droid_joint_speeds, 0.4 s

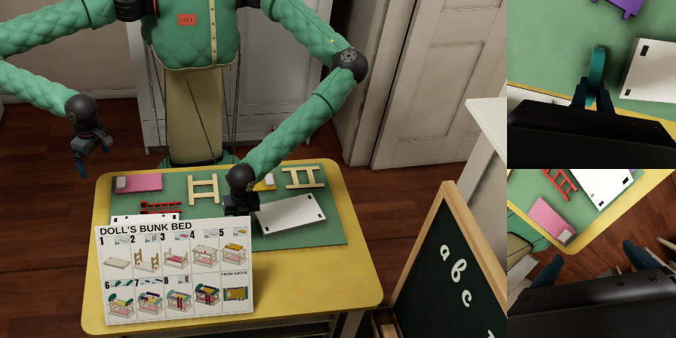R joints 71 74 -73 121 -95 92 -8, 630 -424 231, 0 0 -100, 81 -59 0, 110. L joints 88 21 -109 85 -91 70 -118, 833 -8 63, 0 0 -100, 4 100 0, 17. Torso joints 712. Base. Camera 1832 -283 1360, -67 21 -71, 26 97 4

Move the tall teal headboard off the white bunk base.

[0.00, 0.00, 0.00, 0.00, 0.00, 0.00, 0.00, 0.00, 0.01, -0.15, 0.02, -0.11, 0.04, 0.02, 0.04, 0.93, -0.001, 0.000, 0.000, 0.000]
